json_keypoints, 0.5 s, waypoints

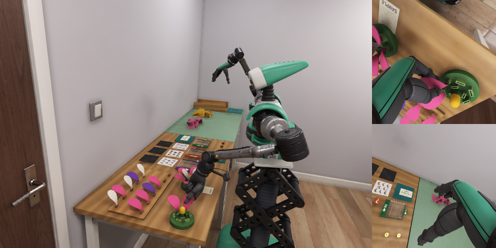R 352 -358 481, 1 0 -100, 96 -29 1, 96, tips 15 -12 123, 21 106 124, 4 106 125, -13 107 122, -28 104 102. L 333 476 59, 45 64 -62, -2 70 71, 0, tips 14 -38 125, 24 -51 125, 6 -54 126, -10 -43 56, -22 -41 51. Base. Camera 111 1362 695, 25 -92 -30, -96 -28 5
{"right": {"points": [351.3, -357.7, 601.3, 296.6, -340.5, 481.0, 407.5, -374.7, 481.6], "thumb": [15.0, -12.0, 123.1], "index": [21.1, 105.7, 124.2], "middle": [4.0, 106.3, 125.3], "ring": [-12.5, 106.7, 121.6], "little": [-28.1, 104.4, 102.2]}, "left": {"points": [279.5, 398.7, 133.5, 333.0, 483.0, 66.2, 333.4, 468.9, 51.9], "thumb": [14.1, -37.7, 124.7], "index": [23.9, -50.6, 125.5], "middle": [6.4, -54.1, 125.6], "ring": [-9.9, -43.0, 55.8], "little": [-21.7, -41.3, 50.9]}, "base": [0.0, 0.0, 0.000]}

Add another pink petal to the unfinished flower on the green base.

{"right": {"points": [351.2, -357.2, 601.0, 296.5, -340.0, 480.7, 407.3, -374.2, 481.3]}, "left": {"points": [280.1, 399.3, 133.4, 333.4, 489.9, 72.4, 334.2, 463.0, 45.1], "thumb": [15.0, -28.2, 124.6], "index": [23.8, -64.4, 125.3], "middle": [6.4, -64.9, 125.5], "ring": [-9.9, -42.0, 57.8], "little": [-20.7, -39.3, 53.9]}, "base": [-0.1, -0.1, 0.000]}
